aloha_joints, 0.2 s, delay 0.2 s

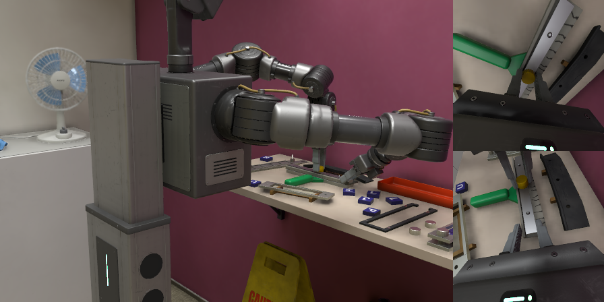R joints 81 42 -87 91 -47 25 -124, 574 -135 31, 2 77 -64, 100 -1 1, 30. L joints 106 -9 -115 64 -71 26 87, 578 -16 42, 0 0 -100, 98 22 0, 26. Torso joints 657. Base. Camera -714 -1080 468, 63 74 -22, 76 -65 0
[1.853, -0.162, -2.008, 1.125, -1.246, 0.456, 1.521, 0.23, 1.418, 0.735, -1.516, 1.592, -0.825, 0.429, -2.164, 0.27, 0.657, 0.000, 0.000, 0.000]

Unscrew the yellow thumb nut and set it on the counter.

[1.846, -0.169, -1.997, 1.104, -1.266, 0.451, 2.434, 0.18, 1.416, 0.732, -1.518, 1.588, -0.827, 0.433, -2.164, 0.27, 0.657, 0.000, 0.000, 0.000]
